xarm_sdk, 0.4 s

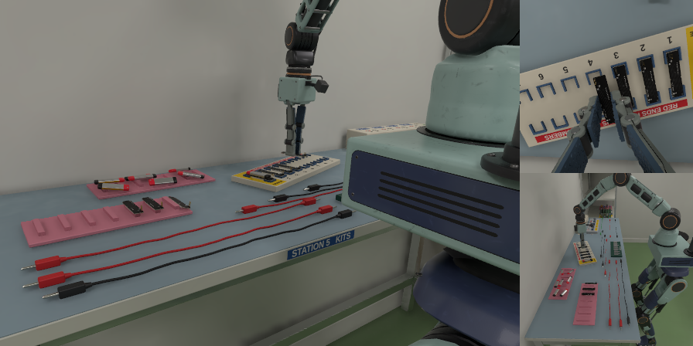R 586 -197 67, 0 1 -100, -31 95 1, 16. Base. Camera -188 500 284, 77 -58 -27, -60 -80 4
arm.set_servo_cartesian([585.7, -196.8, 66.6, 179.5, 0.1, -161.7])
arm.set_gripper_position(101)
base.move(0.0, 0.0, 0.0)

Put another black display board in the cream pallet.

arm.set_servo_cartesian([588.2, -206.3, 58.4, 179.7, 0.3, -161.4])
arm.set_gripper_position(71)
base.move(-0.1, 0.0, 0.0)
